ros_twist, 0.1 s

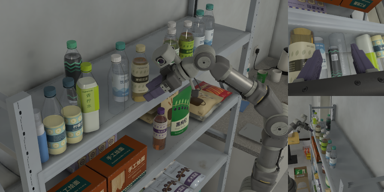R 397 219 1854, 66 40 -64, -52 86 0, 63. Camera -264 1122 2520, 52 -68 -52, -79 -62 3

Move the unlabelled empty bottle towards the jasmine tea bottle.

twist: {linear: {x: -0.004, y: -0.001, z: 0.083}, angular: {x: 0.00, y: 0.00, z: 0.00}}
gripper: {position: 0.063}
